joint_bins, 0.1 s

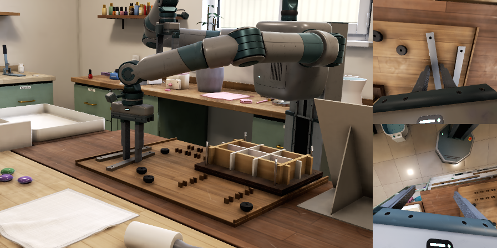R joints 91 46 -60 123 -71 115 -98, 468 -233 273, 0 0 -100, 0 100 0, 128. L joints 94 18 -112 60 -76 74 70, 764 160 28, 0 0 -100, 52 -85 0, 34. Torso joints 705. Base. Camera 1249 1432 425, -46 -87 -21, -89 46 3

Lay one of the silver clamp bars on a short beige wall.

128 128 128 128 128 128 128 255 128 128 128 128 128 128 128 68 128 128 128 128
